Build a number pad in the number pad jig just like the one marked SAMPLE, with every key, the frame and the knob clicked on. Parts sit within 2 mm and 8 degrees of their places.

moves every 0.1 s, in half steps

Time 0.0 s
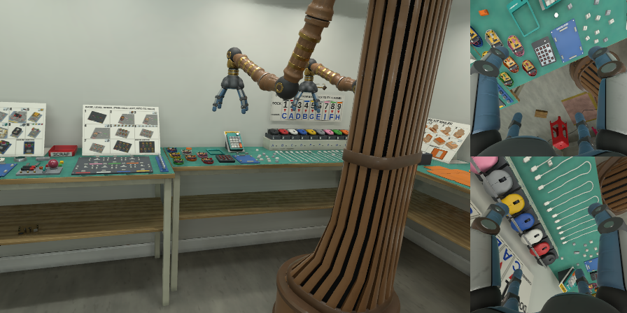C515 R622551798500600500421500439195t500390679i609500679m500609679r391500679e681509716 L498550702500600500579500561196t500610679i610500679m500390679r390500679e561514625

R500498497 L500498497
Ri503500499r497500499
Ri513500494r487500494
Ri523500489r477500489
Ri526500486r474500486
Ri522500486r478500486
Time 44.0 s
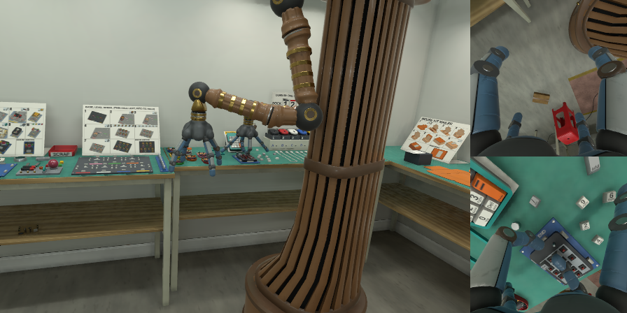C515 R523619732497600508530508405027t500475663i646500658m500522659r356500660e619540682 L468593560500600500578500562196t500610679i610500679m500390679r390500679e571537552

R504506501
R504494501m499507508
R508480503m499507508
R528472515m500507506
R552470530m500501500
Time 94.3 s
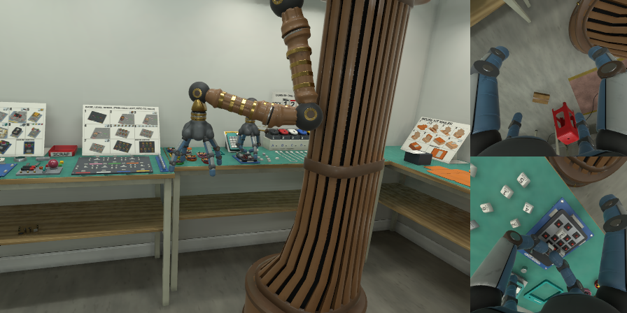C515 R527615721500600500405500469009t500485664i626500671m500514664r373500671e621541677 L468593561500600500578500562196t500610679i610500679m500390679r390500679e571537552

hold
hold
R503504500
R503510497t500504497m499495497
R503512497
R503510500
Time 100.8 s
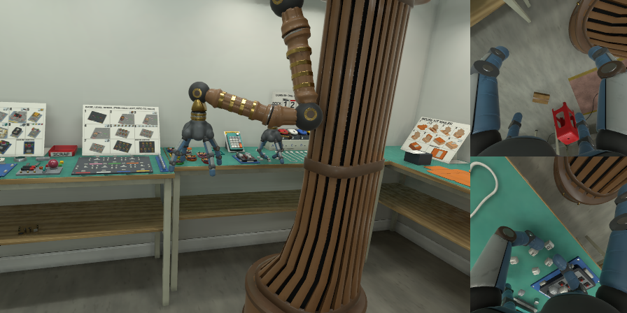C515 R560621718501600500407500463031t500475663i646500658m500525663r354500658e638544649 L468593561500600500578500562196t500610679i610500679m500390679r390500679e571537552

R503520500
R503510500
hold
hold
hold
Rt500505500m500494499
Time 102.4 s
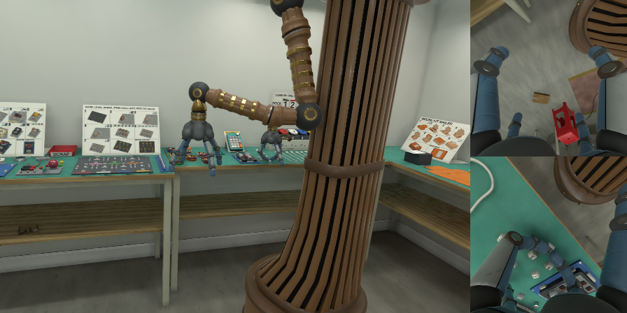C515 R560624718500600500407500463009t500486664i646500658m500514664r356500659e638544649 L468593561500600500578500562196t500610679i610500679m500390679r390500679e571537552

Ri493500506r506500505
Ri492500506r506500504
Ri492500506m500496497r505500504
Ri492500506r507500505
Ri492500505r508500506
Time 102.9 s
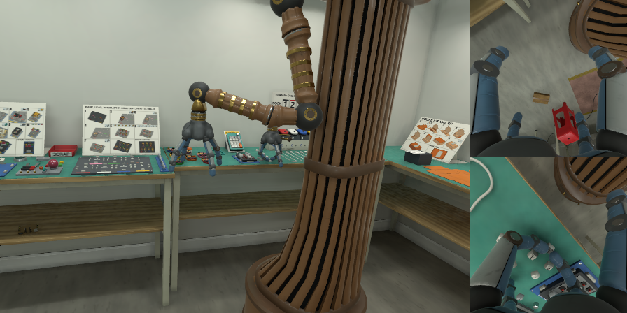C515 R560625718500600500407500463009t500486663i635500666m500515663r363500665e638544649 L468593561500600500578500562196t500610679i610500679m500390679r390500679e571537552

Ri493500504r506500504
Ri495500503r504500503
hold
R503494500i498500501r502500501
R503486500i498500501r500500499
R496470499
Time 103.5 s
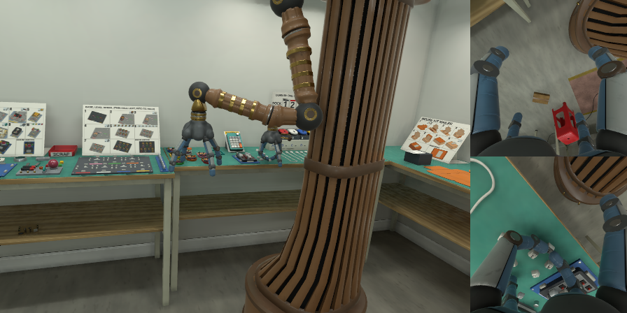C515 R560623718500600500407500463009t500486663i627500671m500514663r371500671e638544649 L468593561500600500578500562196t500610679i610500679m500390679r390500679e571537552

R486450497r502500501
R463440497500502500500
R438442496500506500500
R415458493500506500500
R402480494499506501500
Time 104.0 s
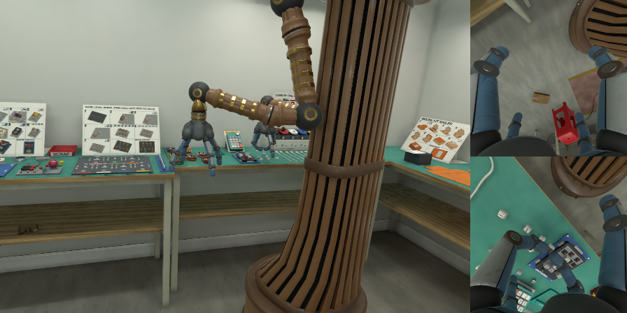C515 R549610717500600501406500465009t500486663i626500671m500514663r373500671e633544659 L468593561500600500578500562196t500610679i610500679m500390679r390500679e571537552

R404500493499504501500
R415514493499504501500
R434522495
R458526497
R480522497
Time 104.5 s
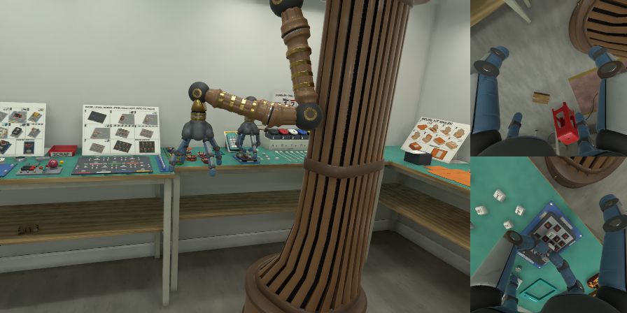C515 R525614716501600500405501469009t500486663i626500671m500514663r373500671e621541676 L468593561500600500578500562196t500610679i610500679m500390679r390500679e571537552

R494510500
hold
hold
hold
hold
hold
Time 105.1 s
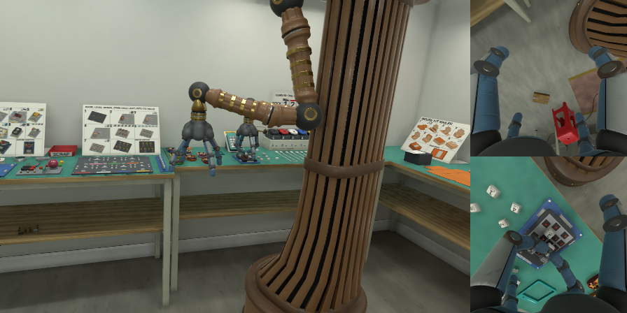C515 R524615716500600500405499469009t500486663i626500671m500514663r373500671e621541677 L468593561500600500578500562196t500610679i610500679m500390679r390500679e571537552

hold
R501506499
R500512497501500499500
R500512497
R501510499
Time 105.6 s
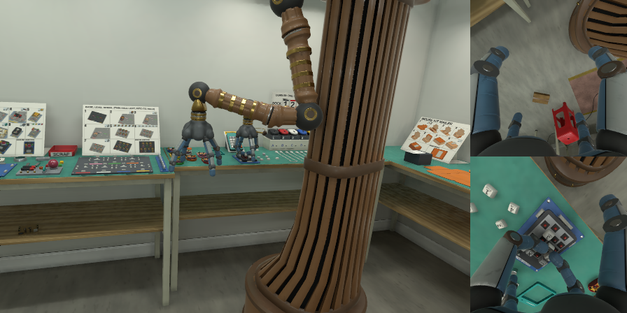C515 R524618715500600500405501469009t500486663i626500671m500514663r373500671e620541677 L468593561500600500578500562196t500610679i610500679m500390679r390500679e571537552

R503506500
R503504500
hold
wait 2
Rt500501499m500498499
R503498500t500500499m500499500
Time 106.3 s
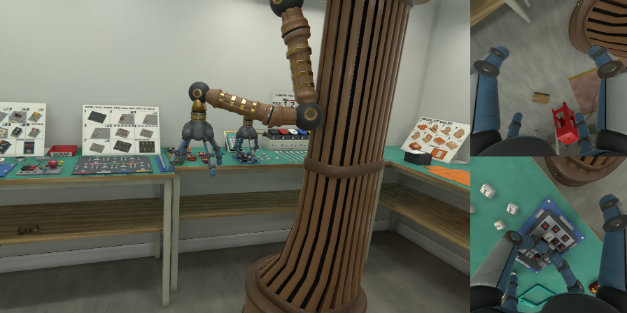C515 R524619715500600500405500469009t500486663i626500671m500514663r373500671e620541677 L468593561500600500578500562196t500610679i610500679m500390679r390500679e571537552

R503496500t500499500m500501500
R503492500t500498500m500502500
R510488502500500497500t500496501i504500498m500504500r497500498
R518486504502500493500t500491500i511500493m500509500r489500493
R528488509503500489500t500492500i514500491m500509500r485500490
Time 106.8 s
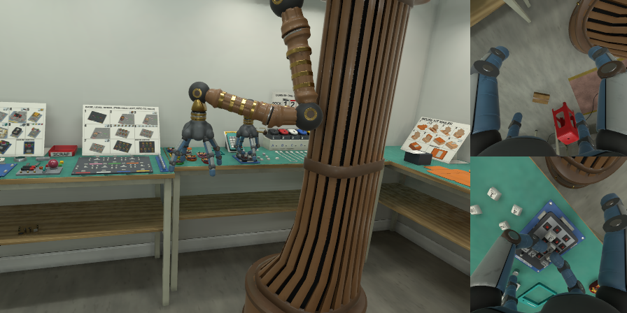C515 R525617716502600501405502469015t500483663i628500670m500517663r372500671e621541677 L468593561500600500578500562196t500610679i610500679m500390679r390500679e571537552

R532494510504500487500t500494500i513500490r486500490
R523500506503500492500i509500493r491500493
R510504502i505500495r495500496
R503508500i504500497
R501510499r498500498
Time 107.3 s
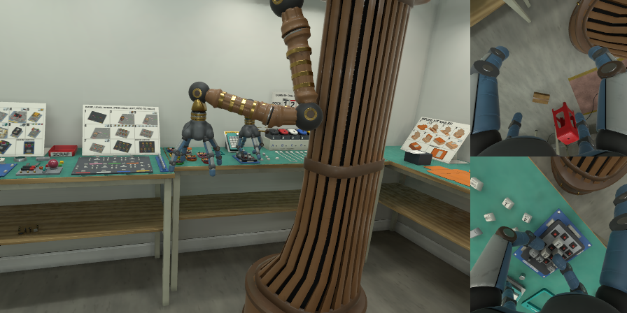C515 R530616718509600503405509469030t500475663i644500659m500525663r356500659e621541677 L468593561500600500578500562196t500610679i610500679m500390679r390500679e571537552

R501510499
R503508500
R503510500
R504510499
R506510500
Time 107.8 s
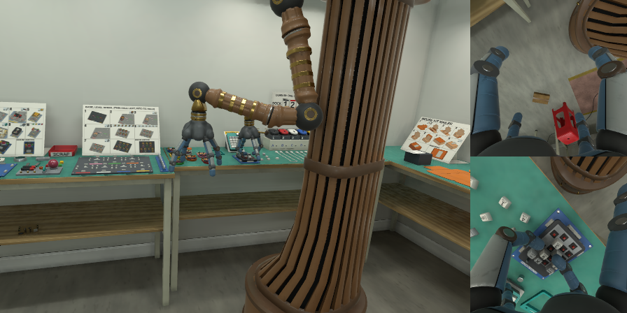C515 R530618717508600503405509469028t500475663i646500658m500523660r354500658e620541677 L468593560500600500578500562196t500610679i610500679m500390679r390500679e571536552

Rm500504504
R506506500m500504505
Rm500505506
R506504500
R506492500m500506506
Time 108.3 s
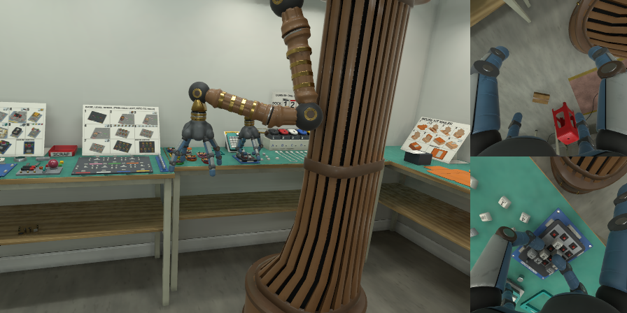C515 R530618717508600503405509469028t500475663i646500658m500523661r354500658e621541677 L468593561500600500578500562196t500610679i610500679m500390679r390500679e571537552

R508478500m500506506
R518472504500512500500m500505504
R532474507500528500500m500499499
R541482510500546503500m500497497
R545492512500562506500
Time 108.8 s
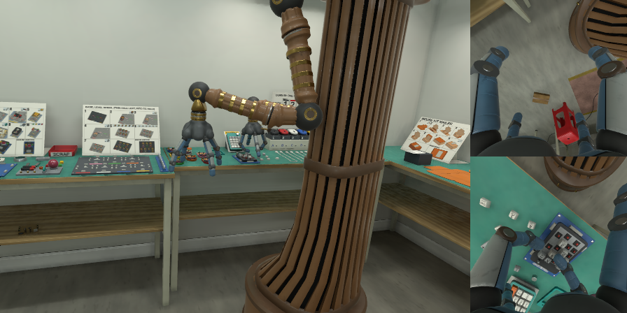C515 R535613719508600501402508483033t500475663i646500658m500528666r354500658e624542673 L468593561500600500578500562196t500610679i610500679m500390679r390500679e571537552

R546500513501574507500m500498498
R546506513503578506500
R542516512503570506500
R534524509503556506500
R525528506503536503500
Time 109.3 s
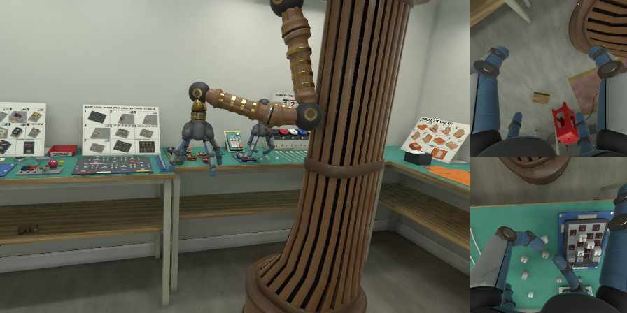C515 R547616722501600500415501553030t500475663i646500658m500525663r354500658e631544663 L468593561500600500578500562196t500610679i610500679m500390679r390500679e571537552

R518530504501518501500
R511518503
R504506501
hold
R501498499
